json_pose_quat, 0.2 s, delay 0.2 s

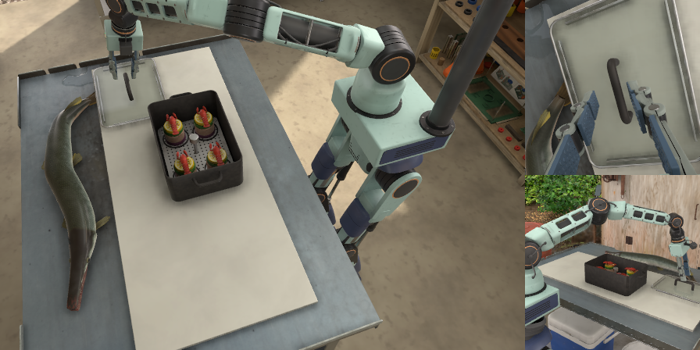R 659 -403 99, 20 -22 -96, -98 1 -20, 42. Base. Camera 608 697 957, -21 -56 -81, -94 33 1
{"arm": {"position": [0.659, -0.403, 0.099], "rotation": [0.007, 0.686, -0.712, 0.149], "gripper": 0.042}, "base": [0.000, 0.000, 0.000]}

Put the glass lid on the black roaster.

{"arm": {"position": [0.659, -0.403, 0.065], "rotation": [0.006, 0.689, -0.709, 0.150]}}
